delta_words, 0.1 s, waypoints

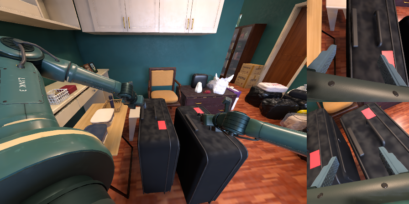R 280 337 415, 10 58 81, 99 0 -13, 82. L -100 342 554, 11 77 63, 99 -1 -16, 85. Camera 1274, 0 49 87, 100 0 0

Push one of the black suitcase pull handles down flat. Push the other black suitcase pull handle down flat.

R left 3 up 12 near 24 tipaway 0 open 28 L left 5 up 12 near 24 ccw 1 open 25
